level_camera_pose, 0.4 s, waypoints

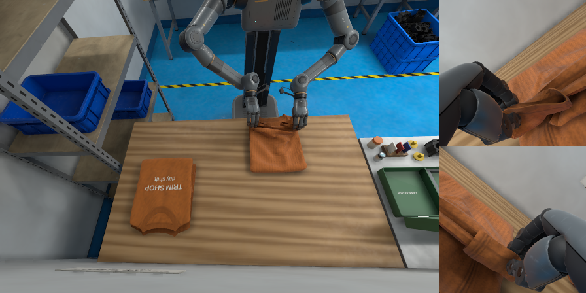R 114 883 617, 0 92 -40, -2 -40 -92, 0, tips 14 47 120, 24 58 125, 6 60 125, -13 52 121. L 324 889 592, -3 91 -40, 1 40 91, 0, tips 17 -46 120, 25 -60 125, 6 -61 125, -13 -54 121. Base. Camera 957, -7 87 48, 100 8 0
R529721404500592460498460408000t500500500i500500500m500500500r500500500 L581722398497591460501540591000t500500500i500500500m500500500r500500500 B500500500

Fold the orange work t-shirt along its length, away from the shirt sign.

R528721407499592460498460408000t508529483i498477489m500485493 L581721402t505471483i498524489m500513494r500499500
